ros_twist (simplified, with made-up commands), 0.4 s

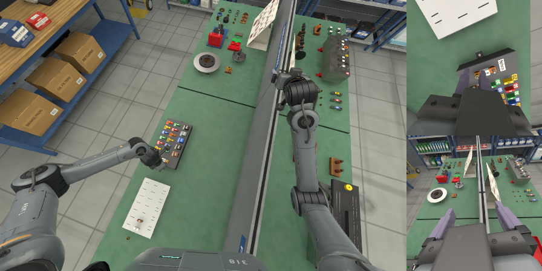R 684 -315 511, 85 -19 -49, -16 -98 9, 94. L 350 254 116, 1 0 -100, 73 68 0, 24. Base. Camera 216 3 973, 36 2 -93, 6 -100 0

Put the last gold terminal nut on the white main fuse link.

right_twist: {linear: {x: 0.000, y: 0.000, z: 0.000}, angular: {x: 0.00, y: 0.00, z: 0.00}}
right_gripper: {position: 0.094}
left_twist: {linear: {x: -0.241, y: 0.093, z: -0.026}, angular: {x: -0.02, y: 0.00, z: 1.27}}
left_gripper: {position: 0.024}
cmd_vel: {linear: {x: 0.000, y: 0.000}, angular: {z: 0.000}}
